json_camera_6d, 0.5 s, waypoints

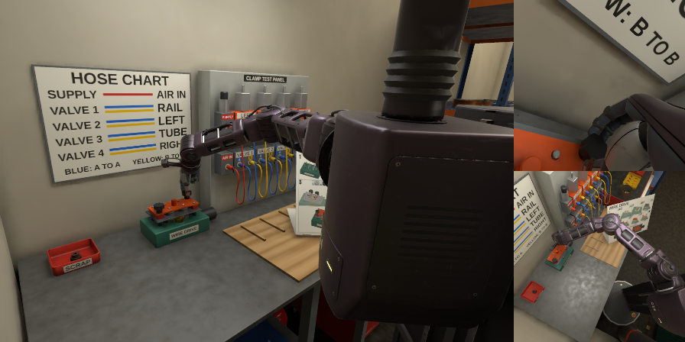R -242 71 991, -4 95 30, -30 -30 90, 23, tips 9 20 104, 22 54 105, 5 57 106, -8 36 47, -18 35 42. Base. Camera 497, 4 -95 -30
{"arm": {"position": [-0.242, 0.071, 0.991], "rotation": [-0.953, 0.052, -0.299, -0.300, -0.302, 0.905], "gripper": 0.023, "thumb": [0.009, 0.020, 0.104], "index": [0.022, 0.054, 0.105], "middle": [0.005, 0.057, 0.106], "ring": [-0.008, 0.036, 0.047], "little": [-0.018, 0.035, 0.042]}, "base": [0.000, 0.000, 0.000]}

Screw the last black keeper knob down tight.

{"arm": {"position": [-0.242, 0.070, 0.991], "rotation": [-0.955, 0.049, -0.291, -0.292, -0.301, 0.908], "gripper": 0.046, "thumb": [0.011, 0.010, 0.104], "index": [0.021, 0.068, 0.105], "middle": [0.005, 0.068, 0.105], "ring": [-0.008, 0.035, 0.050], "little": [-0.018, 0.033, 0.047]}, "base": [0.000, 0.000, 0.000]}
